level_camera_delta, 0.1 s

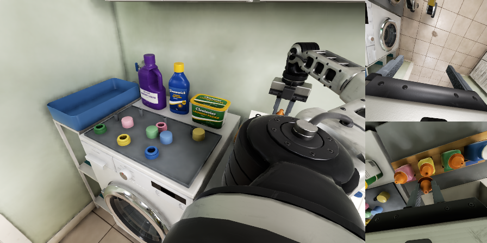R 352 337 541, -1 100 0, 83 1 -56, 26. L -365 63 -60, 0 100 0, -45 0 -89, 110. Base. Head -63 34. Camera 514, 0 56 83, 100 0 0

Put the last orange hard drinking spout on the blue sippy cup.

R551500479500498500495 B500500500
